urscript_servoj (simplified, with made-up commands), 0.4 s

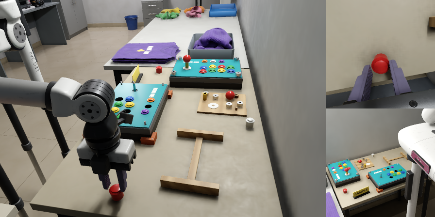R joints 70 95 -101 91 -85 79 -78, 736 -240 43, -1 0 -100, 99 15 -1, 31. Torso joints 610. Base. Camera 1004 -554 480, -33 78 -52, 93 35 -7
servoj([1.2298, 1.6587, -1.7686, 1.5958, -1.4881, 1.3787, -1.3688])
rq_move(184)
set_torso([0.610])
set_base([0.000, 0.000, 0.0000])

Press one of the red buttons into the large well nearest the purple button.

servoj([1.2282, 1.6520, -1.7753, 1.5932, -1.4946, 1.3726, -1.3688])
rq_move(255)
